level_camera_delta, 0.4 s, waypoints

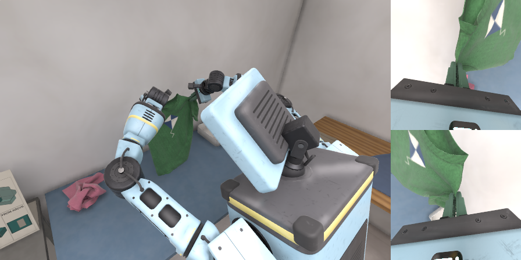R -9 471 958, -51 67 53, -33 -73 60, 4. L -210 472 803, -37 67 65, 48 73 -48, 3. Base. Camera 911, 1 57 82, 100 -2 0

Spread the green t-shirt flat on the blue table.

R465502549508501506502 L462501547509499507502 B500500500
